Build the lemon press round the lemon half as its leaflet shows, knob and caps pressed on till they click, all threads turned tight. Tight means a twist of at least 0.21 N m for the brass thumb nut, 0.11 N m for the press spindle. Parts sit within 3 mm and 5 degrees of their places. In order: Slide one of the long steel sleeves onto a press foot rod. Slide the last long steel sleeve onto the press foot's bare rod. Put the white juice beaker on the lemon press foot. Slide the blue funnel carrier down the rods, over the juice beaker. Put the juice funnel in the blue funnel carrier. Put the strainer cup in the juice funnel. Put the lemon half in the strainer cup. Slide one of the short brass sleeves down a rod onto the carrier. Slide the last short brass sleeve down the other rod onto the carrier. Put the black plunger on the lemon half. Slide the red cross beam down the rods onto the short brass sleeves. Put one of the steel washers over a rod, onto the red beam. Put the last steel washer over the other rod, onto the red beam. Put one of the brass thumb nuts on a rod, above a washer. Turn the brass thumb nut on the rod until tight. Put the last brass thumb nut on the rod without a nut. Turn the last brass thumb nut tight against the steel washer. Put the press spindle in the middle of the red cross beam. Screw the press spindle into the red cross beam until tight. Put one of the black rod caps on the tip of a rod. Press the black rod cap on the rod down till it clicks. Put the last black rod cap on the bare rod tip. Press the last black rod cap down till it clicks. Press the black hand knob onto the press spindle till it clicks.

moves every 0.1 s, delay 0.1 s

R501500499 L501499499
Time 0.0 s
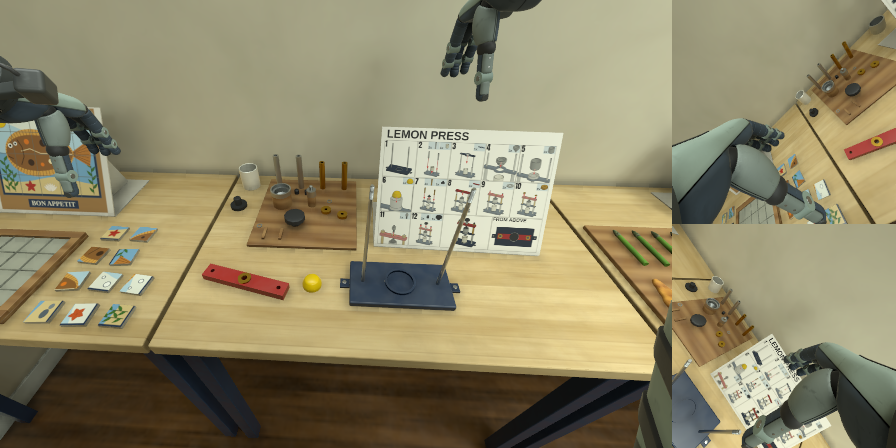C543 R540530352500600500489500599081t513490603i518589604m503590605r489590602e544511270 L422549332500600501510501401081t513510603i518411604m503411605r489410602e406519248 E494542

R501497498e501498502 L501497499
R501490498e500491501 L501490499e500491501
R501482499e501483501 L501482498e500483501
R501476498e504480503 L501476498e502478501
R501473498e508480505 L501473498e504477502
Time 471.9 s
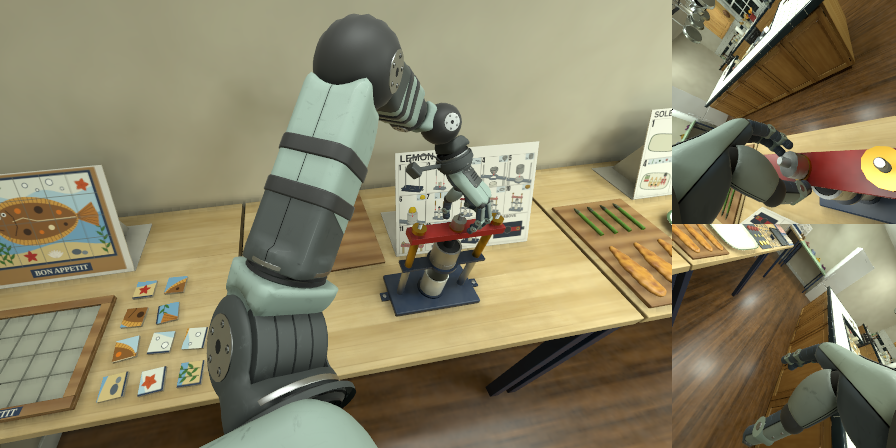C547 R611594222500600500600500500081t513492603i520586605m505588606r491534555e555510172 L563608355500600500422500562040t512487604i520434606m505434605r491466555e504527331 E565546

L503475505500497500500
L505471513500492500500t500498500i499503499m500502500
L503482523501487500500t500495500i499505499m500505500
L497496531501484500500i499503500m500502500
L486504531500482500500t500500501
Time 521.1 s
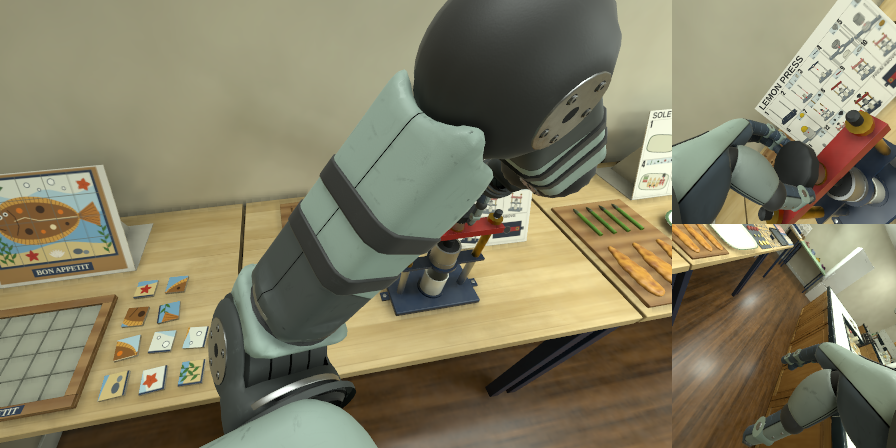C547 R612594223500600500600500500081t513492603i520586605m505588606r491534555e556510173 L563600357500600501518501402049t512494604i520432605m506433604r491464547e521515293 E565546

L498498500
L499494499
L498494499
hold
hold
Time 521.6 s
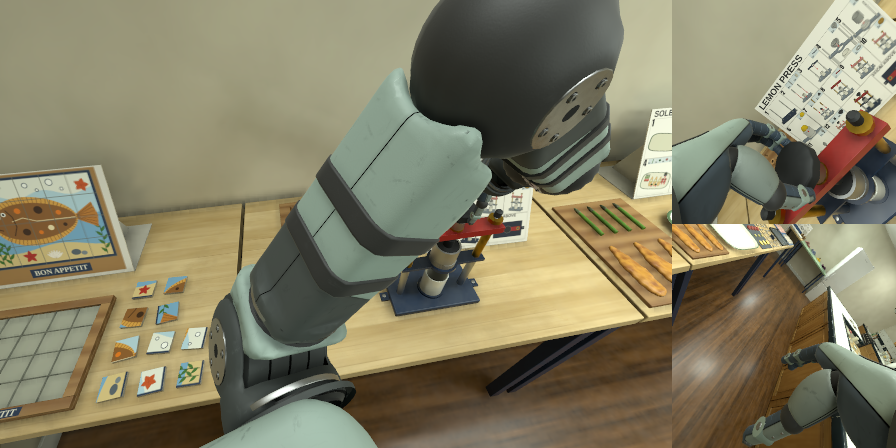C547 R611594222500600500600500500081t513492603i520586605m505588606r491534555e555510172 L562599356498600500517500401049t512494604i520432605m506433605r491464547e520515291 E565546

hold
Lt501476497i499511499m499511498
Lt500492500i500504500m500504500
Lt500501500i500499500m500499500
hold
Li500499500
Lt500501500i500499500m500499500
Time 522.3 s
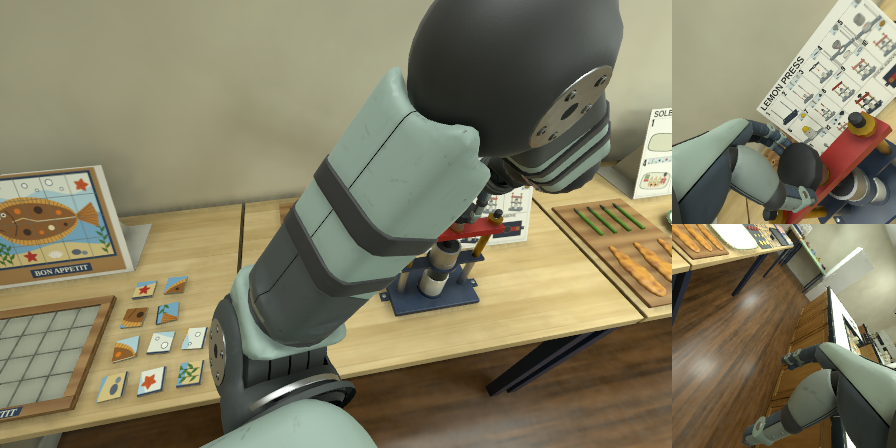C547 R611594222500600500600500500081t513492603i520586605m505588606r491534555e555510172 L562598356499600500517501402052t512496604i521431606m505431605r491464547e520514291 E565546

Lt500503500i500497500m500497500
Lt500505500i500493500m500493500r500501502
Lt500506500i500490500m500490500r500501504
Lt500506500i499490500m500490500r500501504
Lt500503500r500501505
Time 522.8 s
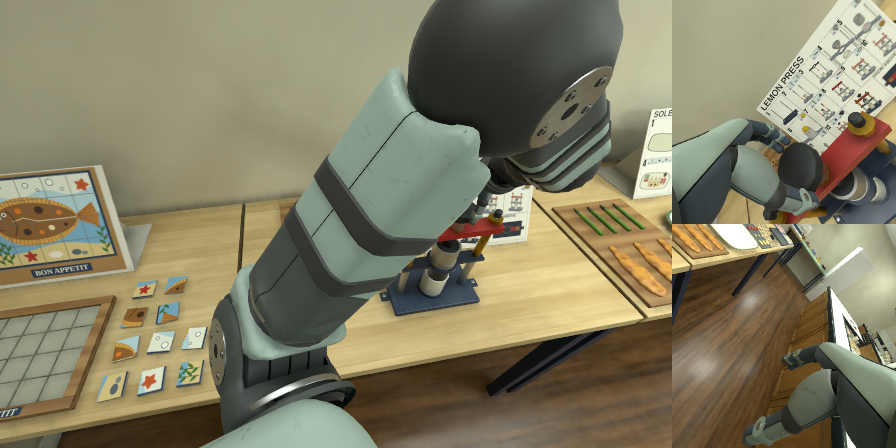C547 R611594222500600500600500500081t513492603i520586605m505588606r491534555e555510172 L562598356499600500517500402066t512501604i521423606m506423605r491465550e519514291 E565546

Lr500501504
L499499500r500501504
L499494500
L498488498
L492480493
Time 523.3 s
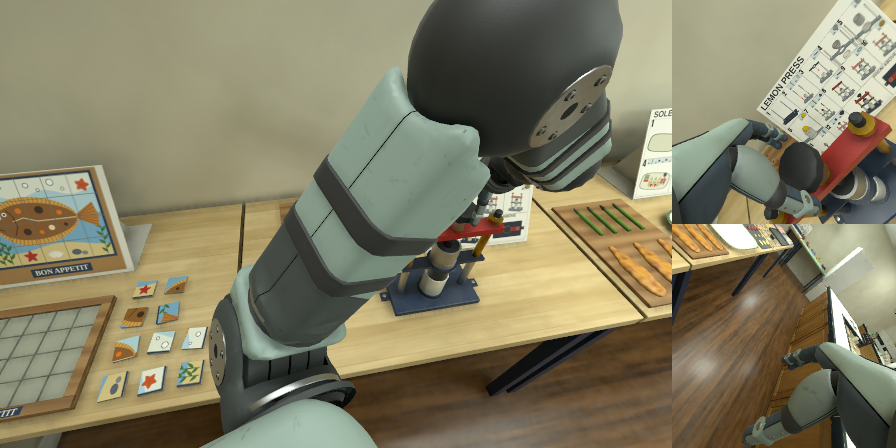C547 R611594222500600500600500500081t513492603i520586605m505588606r491534555e555510172 L562596356499600500517500401072t512503604i520418606m506419605r491467555e518514290 E565546

L484476486
L475481476
L470488472
L471494484
L475500501e491497488
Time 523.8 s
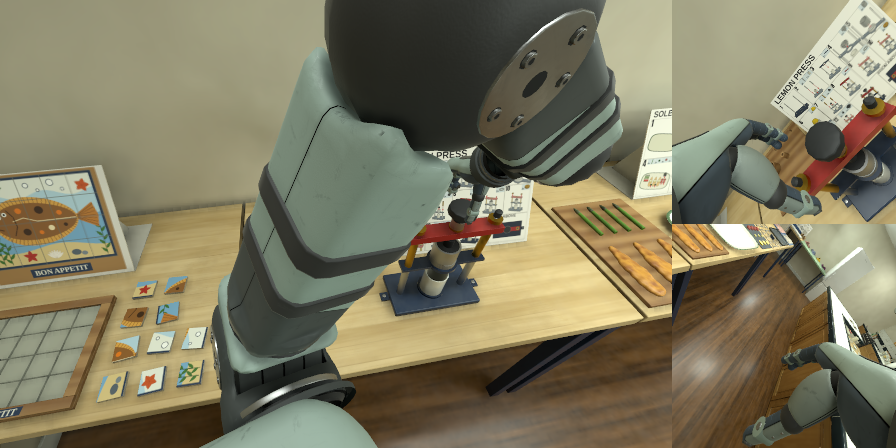C547 R611594222500600500600500500081t513492603i520586605m505588606r491534555e556510173 L550587346499600501517501401072t512503604i520418606m506419605r491467555e505507281 E565546

L477503509e507504474
L475501512e510506472
L469499514e504503486
L470499514e500500497
L477499510e500499502
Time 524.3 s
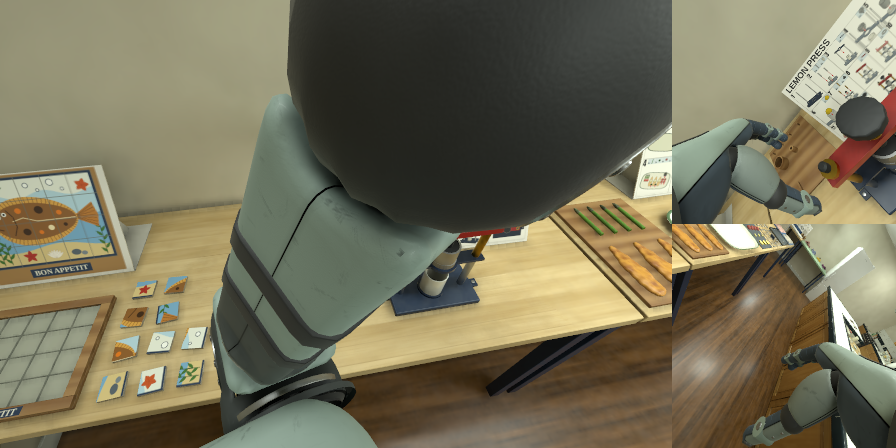C547 R611594222500600500600500500081t513492603i520586605m505588606r491534555e555510172 L536588352499600500517500402072t512503604i520418606m506419605r491467555e506508272 E565546

L487500506e501500502
hold
hold
hold
hold
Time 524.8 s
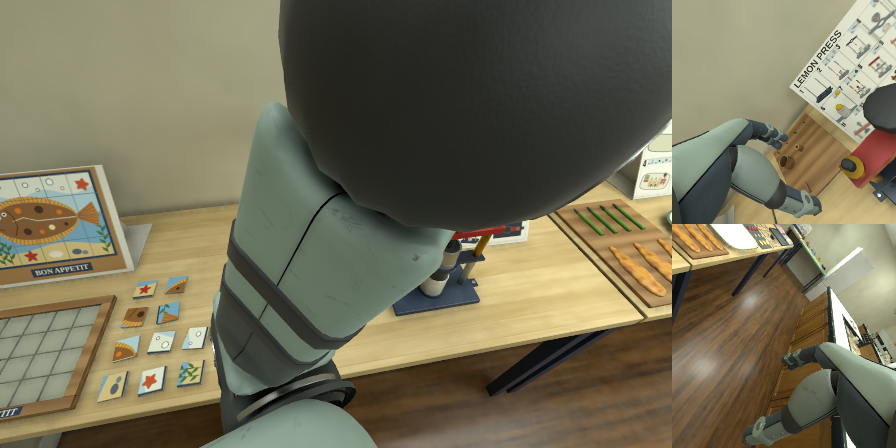C547 R611594222500600500600500500081t513492603i520586605m505588606r491534555e555510172 L532589354499600500517500402072t512503604i520418606m506419605r491467555e507508272 E565546

L497499500
hold
hold
hold
hold
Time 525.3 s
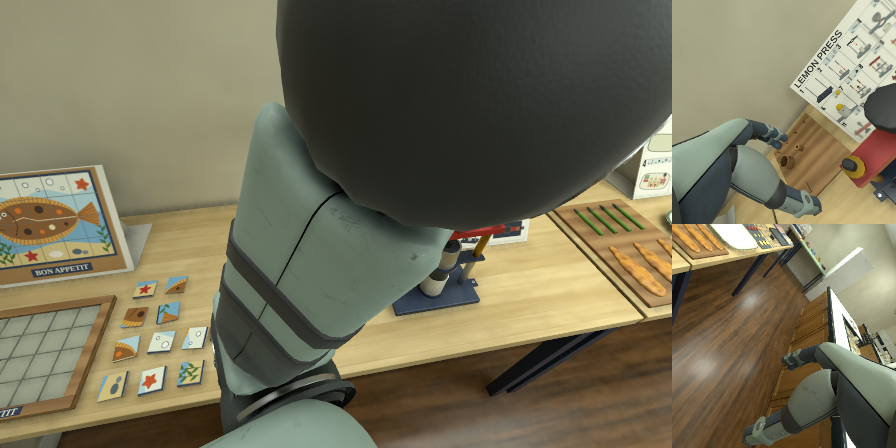C547 R611594222500600500600500500081t513492603i520586605m505588606r491534555e556510172 L532588354499600500517500402072t512503604i520418606m506419605r491467555e507508272 E565546

hold
hold
hold
hold
hold
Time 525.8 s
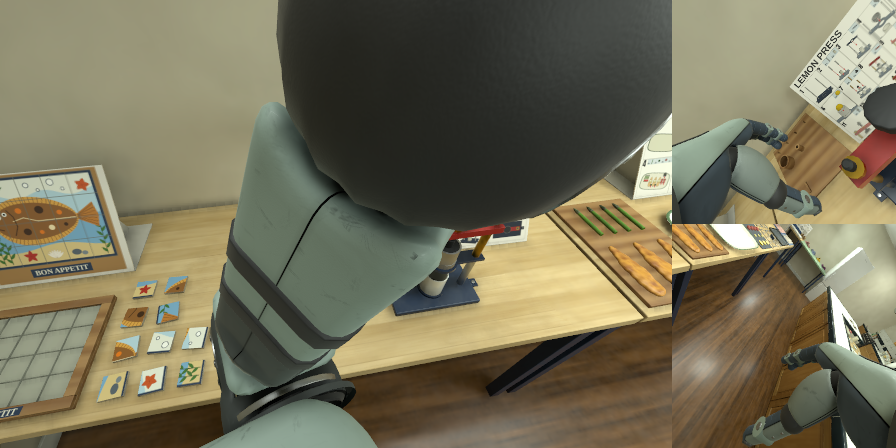C547 R611594222500600500600500500081t513492603i520586605m505588606r491534555e555510172 L532588354499600500517500402072t512503604i520418606m506419605r491467555e507508272 E565546

hold
hold
hold
hold
hold
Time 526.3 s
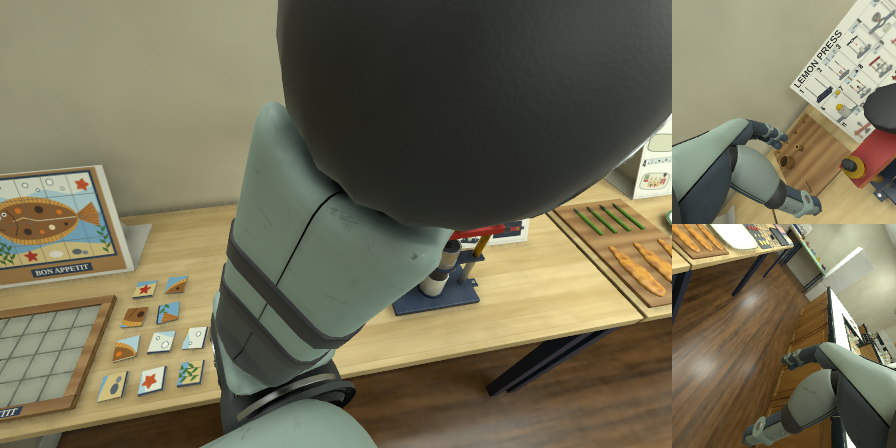C547 R611594222500600500600500500081t513492603i520586605m505588606r491534555e555510172 L532588354499600500517500402072t512503604i520418606m506419605r491467555e507508272 E565546

done
